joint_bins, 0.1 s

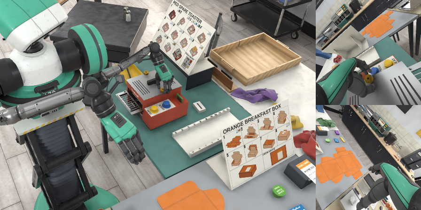R joints 107 16 -84 91 -105 79 -122, 481 87 521, 0 0 -100, 94 34 0, 96, tips 15 -12 123, 21 106 124, 4 106 125, -13 107 122, -28 104 102. L joints -23 6 93 102 62 -101 -74, 13 587 186, 0 -1 -100, -100 -4 0, 34, tips 15 -22 124, 24 -71 125, 7 -71 125, -10 -39 64, -22 -40 58. Torso joints 403. Base. Camera 1060 -255 1320, -58 45 -68, 58 81 4

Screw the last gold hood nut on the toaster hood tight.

128 128 128 128 128 128 128 255 128 128 128 128 128 128 128 128 128 128 128 128 128 128 128 146 117 137 143 104 135 150 90 128 128 128 128 128 128 128 128 128 128 128 128 128 128 128 128 128 128 128
